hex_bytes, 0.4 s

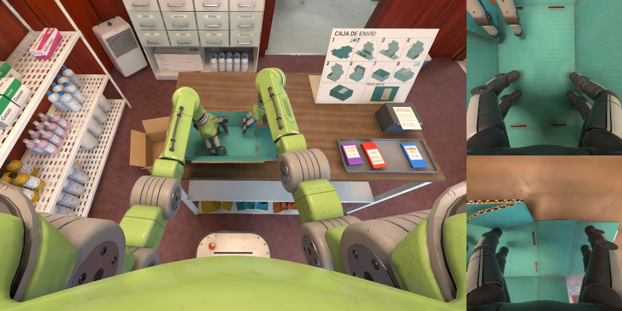R 118 692 488, 0 100 0, 100 0 0, 126, tips 19 -76 146, 18 74 147, -18 74 147, -18 -74 146. L -50 699 429, 40 92 -2, -5 0 -100, 79, tips 18 48 146, 18 -48 147, -18 -48 147, -18 48 146. Base. Head 0 63. Camera 724, 0 89 46, 100 0 0

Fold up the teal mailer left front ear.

60A8ED76B8008008000007FC81780D8008008008008008008008008007FD7FB8028008008005F48008008008008008008007F17FE800800800800800800800800
